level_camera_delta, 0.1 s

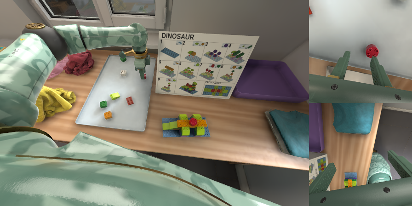R 558 151 72, 0 100 0, 24 0 -97, 110. L -66 440 437, 0 100 -1, 8 1 100, 43. Base. Camera 507, 0 87 48, 100 0 0

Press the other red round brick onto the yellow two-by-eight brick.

R500500500 L499512524501500500500 B500500500
